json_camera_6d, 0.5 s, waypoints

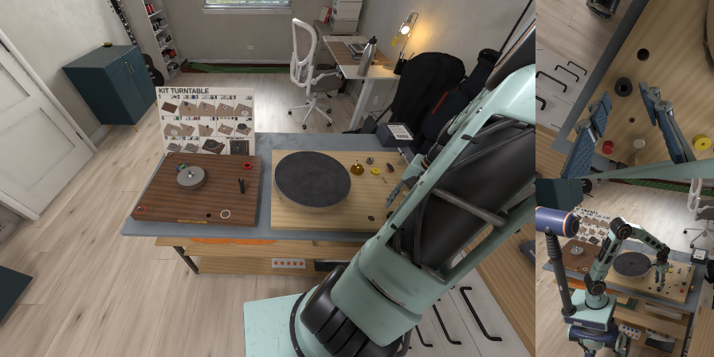R 424 91 651, 0 67 74, -72 -51 46, 48. Base. Camera 640, 0 -67 -74
{"arm": {"position": [0.424, 0.091, 0.651], "rotation": [-0.689, 0.537, -0.487, -0.725, -0.514, 0.459], "gripper": 0.048}, "base": [0.000, 0.000, 0.000]}

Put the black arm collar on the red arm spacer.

{"arm": {"position": [0.426, 0.119, 0.679], "rotation": [-0.690, 0.539, -0.483, -0.724, -0.510, 0.465], "gripper": 0.048}, "base": [0.000, 0.000, 0.000]}
